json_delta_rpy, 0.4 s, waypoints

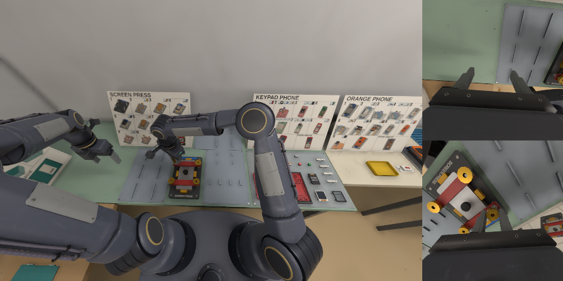R 386 186 81, -1 0 -100, 54 84 0, 27. L 336 456 141, -1 0 -100, 0 -100 0, 82. Base. Camera 48 5 665, 62 2 -79, 3 -100 0

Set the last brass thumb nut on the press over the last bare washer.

{"right": {"position": {"x": -0.2, "y": 6.0, "z": -4.8}, "rotation": {"roll": -0.1, "pitch": 0.1, "yaw": 3.5}, "grip": 0.20}, "left": {"position": {"x": -0.1, "y": -0.1, "z": 0.1}, "rotation": {"roll": -0.3, "pitch": 0.2, "yaw": 0.3}}, "base": {"forward": 0.2, "left": -0.1, "turn_left": 0.0}}
